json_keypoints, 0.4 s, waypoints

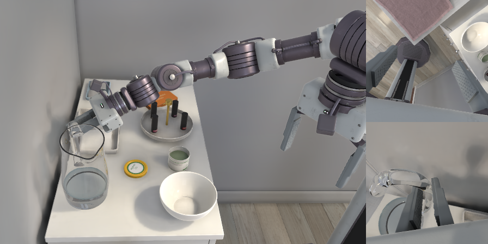R 714 -648 157, 87 -27 -41, -25 -96 9, 18. L 506 -103 362, 0 0 -100, 0 -100 0, 104. Camera 1019 55 771, -58 -55 -60, -74 66 10
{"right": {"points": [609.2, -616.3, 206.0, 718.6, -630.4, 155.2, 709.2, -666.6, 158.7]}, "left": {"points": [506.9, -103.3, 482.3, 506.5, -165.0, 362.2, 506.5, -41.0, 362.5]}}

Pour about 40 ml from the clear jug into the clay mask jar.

{"right": {"points": [587.2, -600.3, 228.6, 697.0, -593.2, 179.7, 697.1, -613.3, 181.2]}, "left": {"points": [504.3, -102.0, 482.8, 504.2, -163.9, 362.7, 504.2, -39.9, 362.8]}}
